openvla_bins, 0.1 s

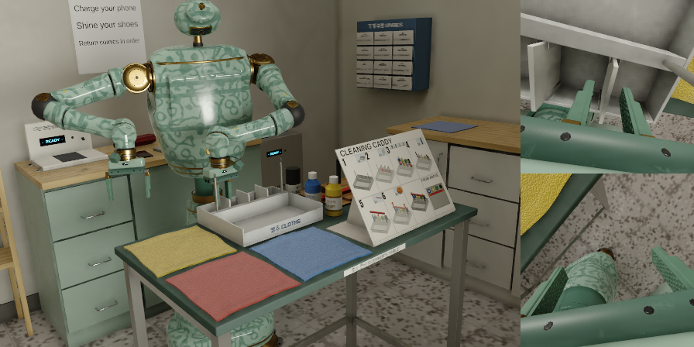R -431 73 1630, 7 99 11, -99 8 -7, 110. L -125 91 1665, 6 96 27, -79 21 -57, 34. Base. Camera 610, -5 -96 -27

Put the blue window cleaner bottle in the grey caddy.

128 128 128 128 128 128 255 128 126 127 128 128 128 78 128 128 128
